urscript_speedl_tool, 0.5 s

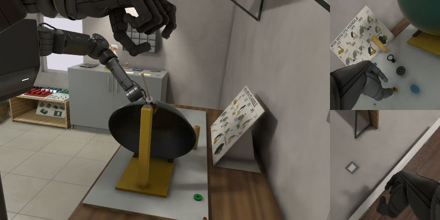R -6 30 355, 63 77 -10, 76 -64 -12, 10, tips 14 23 90, 14 56 92, 5 36 62, -9 34 55, -18 33 50. L -13 488 1069, 6 100 -1, -99 6 12, 9, tips 12 -24 105, 13 -54 105, 6 -36 62, -8 -34 55, -18 -33 50. Base. Camera 538, 3 33 94, 100 -8 0

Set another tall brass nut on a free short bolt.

speedl(in_tool([0.000, 0.000, 0.000, 0.00, 0.00, 0.00]), a=5) # right
rq_move(223) # right
set_thumb([0.000, 0.000, 0.000]) # right
set_index([0.000, 0.000, 0.000]) # right
set_middle([0.000, 0.000, 0.000]) # right
set_ring([0.000, 0.000, 0.000]) # right
set_little([0.000, 0.000, 0.000]) # right
speedl(in_tool([0.002, 0.010, 0.042, 0.00, 0.00, 0.02]), a=5) # left
rq_move(227) # left
set_thumb([0.000, 0.000, 0.000]) # left
set_index([0.000, 0.000, 0.000]) # left
set_middle([0.000, 0.000, 0.000]) # left
set_ring([0.000, 0.000, 0.000]) # left
set_little([0.000, 0.000, 0.000]) # left
set_base([0.000, 0.000, 0.000])
